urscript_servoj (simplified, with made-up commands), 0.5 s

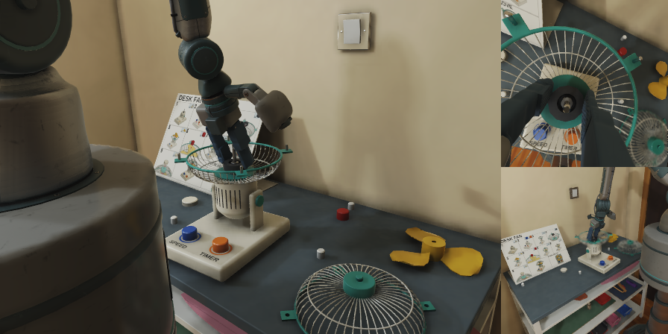R joints -31 40 129 -131 14 -35, 475 216 194, 39 2 -92, 26 -96 8, 49. Torso joints 411. Base. Camera 12 -460 464, 54 77 -33, 81 -59 -4
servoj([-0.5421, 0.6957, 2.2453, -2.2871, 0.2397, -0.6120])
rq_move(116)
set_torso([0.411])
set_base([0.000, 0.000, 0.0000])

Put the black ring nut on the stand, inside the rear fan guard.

servoj([-0.6530, 0.7279, 2.1463, -1.2423, 0.4103, -0.9025])
rq_move(143)
set_base([0.000, 0.000, -0.0002])
